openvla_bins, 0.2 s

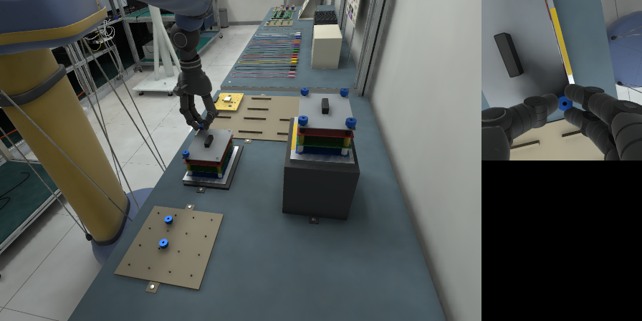R -127 -122 856, 7 78 62, -85 -28 44, 6, tips 0 -15 176, 15 13 178, -15 14 178. Base. Camera 538, -7 -78 -62

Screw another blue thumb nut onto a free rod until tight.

127 128 128 134 184 174 0 128 128 128 128 128 128 128 128 128 128 128 128
